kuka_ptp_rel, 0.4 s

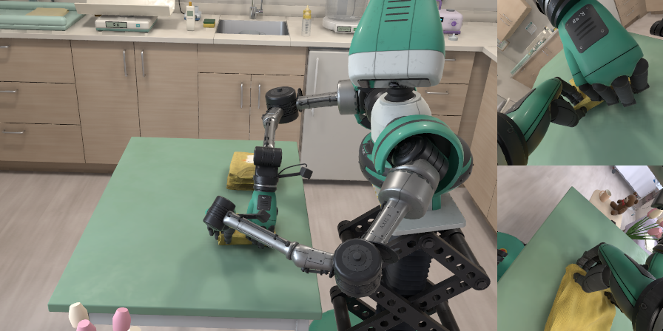R joints 90 14 -91 100 77 -64 2, 390 124 20, 0 -22 -98, 9 97 -22, 4, tips 16 41 122, 22 60 125, 3 59 125, -12 56 122, -28 57 109. L joints 54 49 -47 96 104 -69 -61, 493 126 20, 0 -21 -98, -3 98 -21, 3, tips 17 -42 122, 21 -60 126, 4 -60 126, -13 -54 122, -27 -56 109. Torso joints 194. Base. Camera 439 1315 850, 0 -89 -46, -100 -2 3

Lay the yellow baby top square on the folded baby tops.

R: PTP_REL {A1 0.81, A2 1.92, A3 1.78, A4 2.52, A5 0.58, A6 -0.33, A7 0.83}
R: GRIP(0.0)
L: PTP_REL {A1 1.99, A2 0.16, A3 0.21, A4 1.89, A5 -0.87, A6 -1.35, A7 3.36}
L: GRIP(0.0)
L: SET_thumb({thumb_x 0.4, thumb_y -1.1, thumb_z -0.6})
L: SET_little({little_x -0.1, little_y 1.6, little_z 0.0})
